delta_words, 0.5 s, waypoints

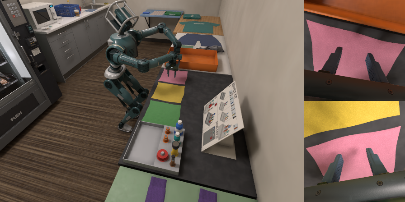R 170 796 1322, 2 99 12, -96 -1 28, 50. L 225 799 1518, -4 99 -10, 96 1 -27, 51. Base. Camera 863, -1 64 77, 100 2 0

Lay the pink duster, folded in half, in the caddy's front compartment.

R right 5 down 48 near 1 tipaway 0 L right 5 down 48 near 1 tipaway 0 B500500500
